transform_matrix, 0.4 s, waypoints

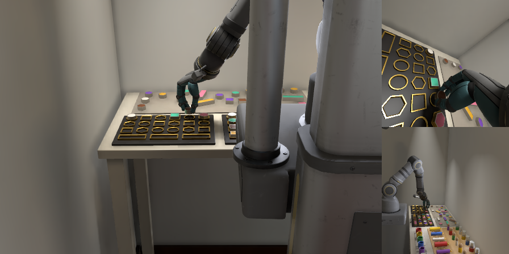R 349 307 40, 0 1 -100, 67 74 1, 17, tips 13 25 105, 19 54 106, 4 54 105. Base. Camera -618 224 430, 91 7 -42, 7 -100 -2
matrix: -0.741 0.671 0.003 0.349 0.671 0.741 0.006 0.307 0.002 0.006 -1.000 0.040; gripper: 0.017; thumb: 0.013 0.025 0.105; index: 0.019 0.054 0.106; middle: 0.004 0.054 0.105
base: 0.000 0.000 0.000

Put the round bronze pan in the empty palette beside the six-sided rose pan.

matrix: -0.742 0.671 0.003 0.349 0.671 0.742 0.006 0.306 0.002 0.006 -1.000 0.028; gripper: 0.002; thumb: 0.014 0.035 0.102; index: 0.018 0.048 0.104; middle: 0.004 0.052 0.104
